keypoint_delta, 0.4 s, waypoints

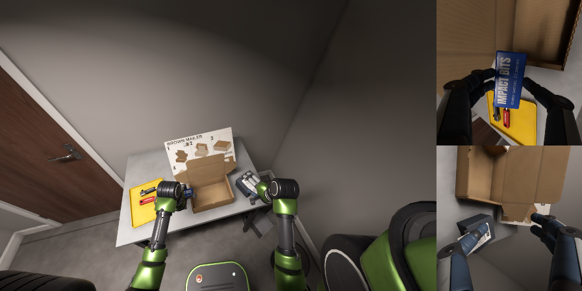R 140 695 364, -51 56 66, -34 -83 44, 72, tips 0 -45 146, 12 44 146, -12 44 146. L -182 808 358, -1 80 60, 20 59 -78, 43, tips 0 29 144, 12 -30 146, -12 -30 146. Base. Camera 941, 0 75 66, 100 0 0

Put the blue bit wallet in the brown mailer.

R500500500502504498498496502t500500500i500500500m500500500 L580494533493497497445533447t500485496i500514497m500513497 B500500500
